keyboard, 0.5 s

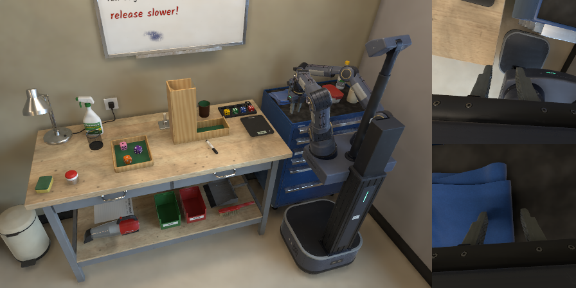R 592 1178 2058, -8 96 28, 96 -1 28, 50. L 494 1043 1605, 0 100 0, 91 0 42, 36. Base. Camera 1435, 2 63 77, 100 -3 0

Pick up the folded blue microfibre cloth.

R> d1 f20 w1
